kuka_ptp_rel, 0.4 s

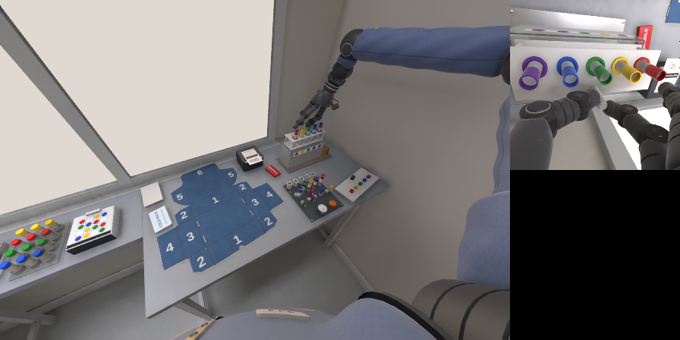R joints 114 50 -116 83 -69 30 18, 877 -395 218, 6 33 -94, -32 90 30, 38, tips 0 -5 175, 15 91 178, -15 21 178. Torso joints 749. Base. Camera 138 -20 667, 70 -10 -71, -14 -99 0

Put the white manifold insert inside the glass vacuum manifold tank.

PTP_REL {A1 -0.61, A2 -0.11, A3 -0.01, A4 0.10, A5 0.28, A6 -0.66, A7 0.10}
GRIP(23.5)
